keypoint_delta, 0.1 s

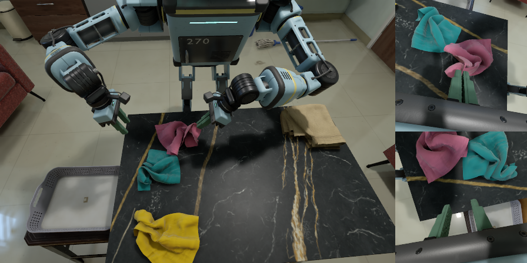R -246 573 435, 27 96 1, 6 -1 -100, 38. L 17 591 456, -62 78 -5, -7 1 100, 2. Base. Camera 1471, 1 81 58, 100 -1 0

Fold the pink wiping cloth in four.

R500500500 L506497499500500506500500497 B500500500
